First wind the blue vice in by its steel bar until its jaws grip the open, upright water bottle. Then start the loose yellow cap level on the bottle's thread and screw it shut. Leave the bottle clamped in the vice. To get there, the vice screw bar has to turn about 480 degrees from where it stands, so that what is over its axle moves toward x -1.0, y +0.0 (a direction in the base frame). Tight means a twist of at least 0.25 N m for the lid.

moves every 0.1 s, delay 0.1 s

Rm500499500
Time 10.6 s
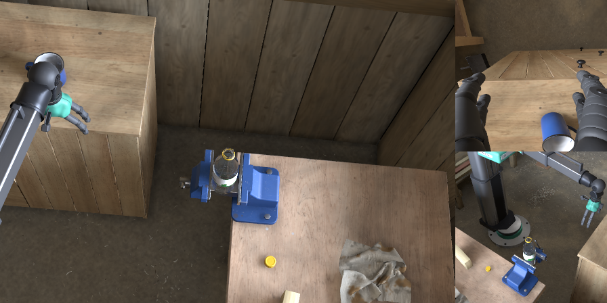C565 R419925461500600500400500507126t518426647i518574647m482573647r482426647e412863436

Rm500496500
Rm500481505
Rm500478505
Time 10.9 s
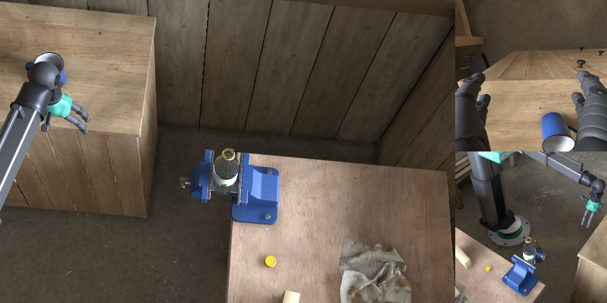C565 R419925461500600500400500507126t518426647i518574647m482567648r482426647e412863436

Rm500478504
Rm500478502
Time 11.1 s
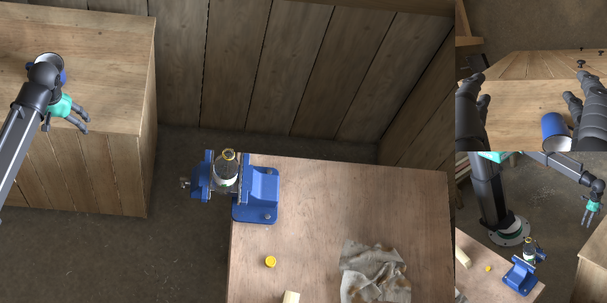C565 R419925461500600500400500507126t518426647i518574647m482552652r482426647e412863436

Rm500478500
Rm500478499
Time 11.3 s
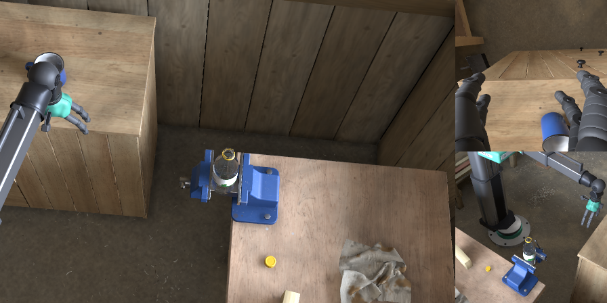C565 R419925461500600500400500507126t518426647i518574647m482542652r482426647e412863436

Rm500479497
Rm500479496
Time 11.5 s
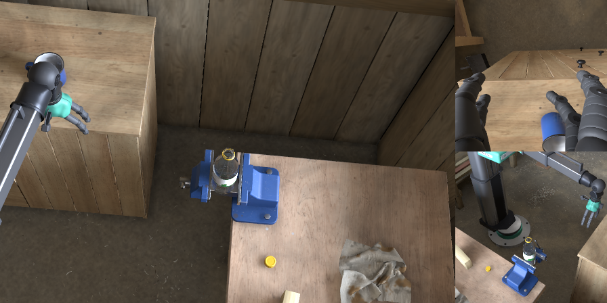C565 R419925461500600500400500507126t518426647i518574647m482529652r482426647e412863436

Rm500480494
Rm500485495
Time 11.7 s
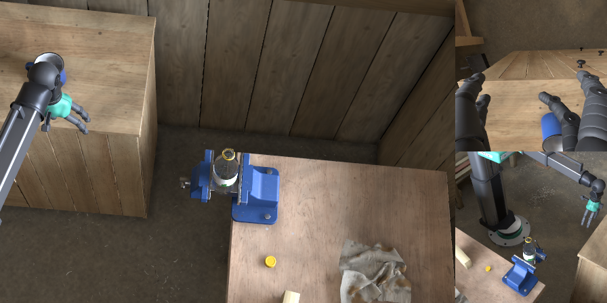C565 R419925461500600500400500507126t518426647i518574647m482516649r482426647e412863436

hold
hold
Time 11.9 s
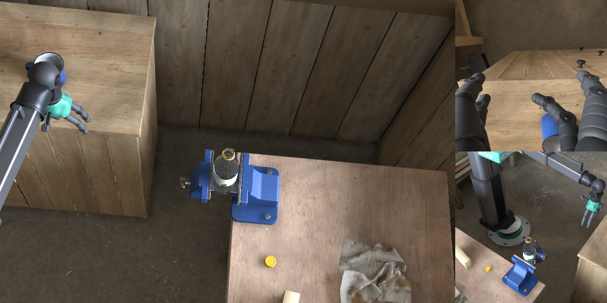C565 R419925461500600500400500507126t518426647i518574647m482507646r482426647e412863436

R502500499501502498500
R506500497502506495500
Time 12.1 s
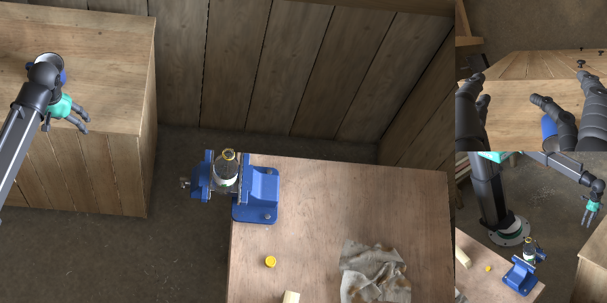C565 R419925461500600500400500507126t518426647i518574647m482505645r482426647e412863436

R510499495503510491500
R515497493504514488500
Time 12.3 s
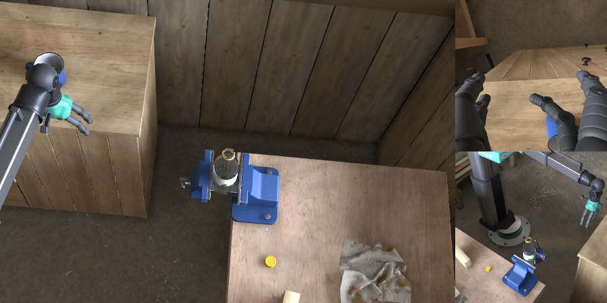C565 R421924459508600503401507515126t518426647i518574647m482505645r482426647e410863434

R519495491506518486500
R522493489508520484500
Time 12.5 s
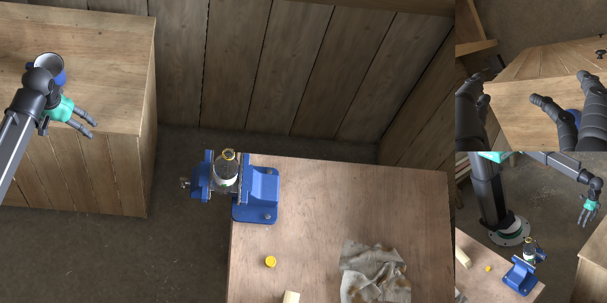C565 R425924458515599504404514525126t518426647i518574647m482505645r482426647e409863432

R524491488509521484500
R525489488510522485500
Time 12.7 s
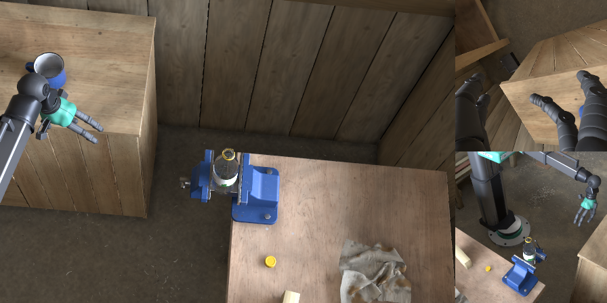C565 R430922456528596507412523541126t518426647i518574647m482504645r482426647e407863428

R527487488512522486500
R528485488513522486500
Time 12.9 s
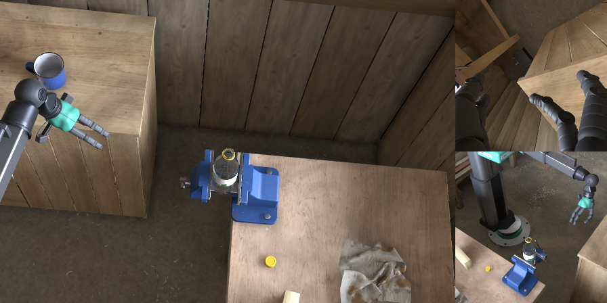C565 R436919453540591509423528557126t518426647i518574647m482504645r482426647e406863424

R530484487514521487500
R531483487515521488500
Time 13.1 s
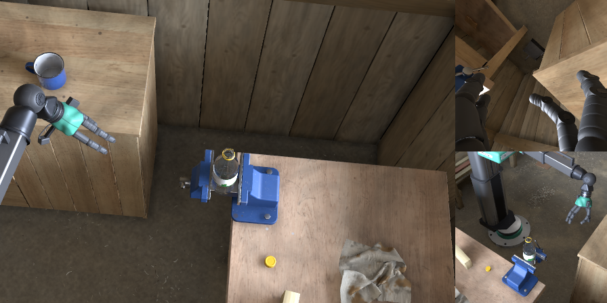C565 R443916451551586511437528572126t518426647i518574647m482504645r482426647e405863421

R532483486517521489500
R533482485517520489500
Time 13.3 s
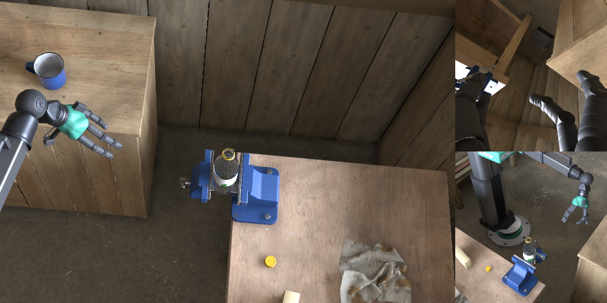C565 R450912448560579512452524584126t518426647i518574647m482504645r482426647e407863417

R535482484518520490500
R535482485519519491500
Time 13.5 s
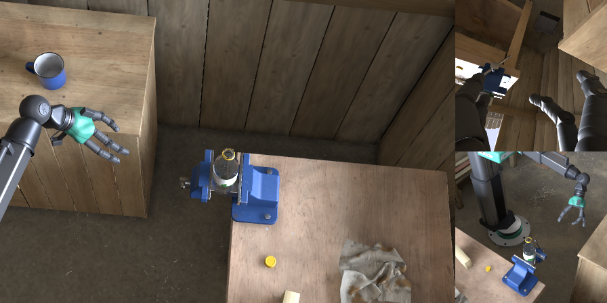C565 R458908444567573513467515593126t518426647i518574647m482504645r482426647e409863413

R537482484520519491500
R539483483521518492500
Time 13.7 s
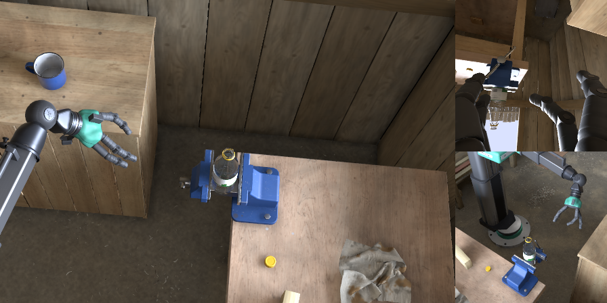C565 R469903440575565513485498599126t518426647i518574647m482504645r482426647e415863409

R538485484520516493500
R535487485518515495500
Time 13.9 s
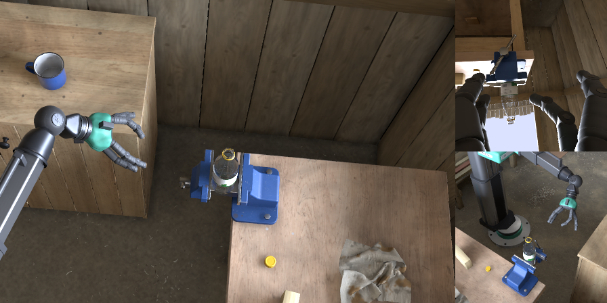C565 R476900437579560513494487599126t518426647i518574647m482504645r482426647e417863407

R528490488514512496500
R522493491510508497500
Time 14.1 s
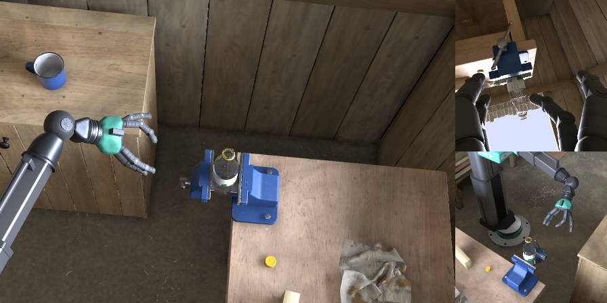C565 R483898434582556512504474596126t518426647i518574647m482504645r482426647e422863404

R513496495506504498500
R505498498503502499500
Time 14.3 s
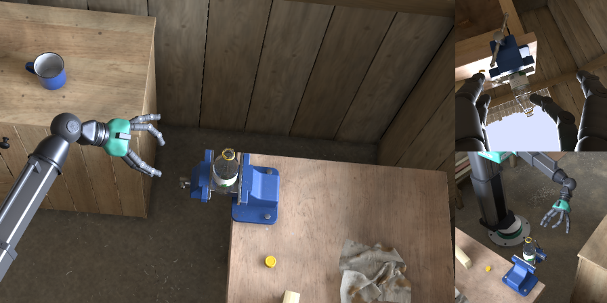C565 R487896433584554511508467594126t518426647i518574647m482504645r482426647e426863403

hold
hold
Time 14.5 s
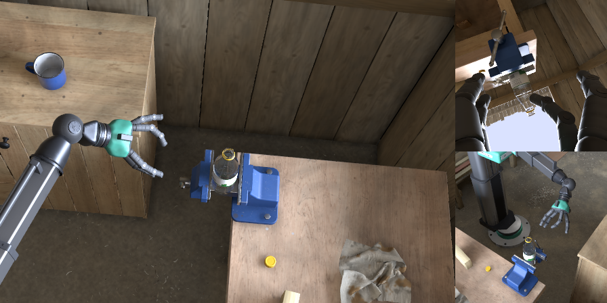C565 R488896432584553511509466593126t518426647i518574647m482504645r482426647e427863403

hold
R500502500
R500506500e500505500
